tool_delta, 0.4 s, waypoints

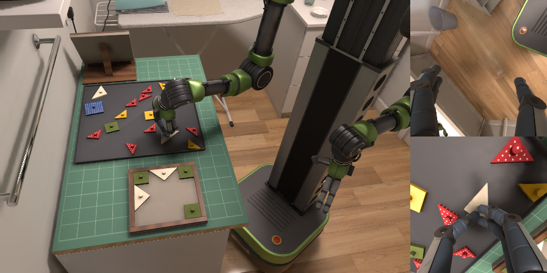R -111 836 803, 0 100 0, 76 0 -64, 0, tips 0 -7 145, 12 7 147, -12 4 145. L 439 850 538, -12 90 -42, 55 41 73, 126, tips 0 75 145, 12 -74 147, -12 -74 147. Base. Camera 870, 3 73 68, 100 -5 0

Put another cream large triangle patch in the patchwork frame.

R500500483500500500501t500503499i500496498m500499499 L500500500500500500500 B500500500
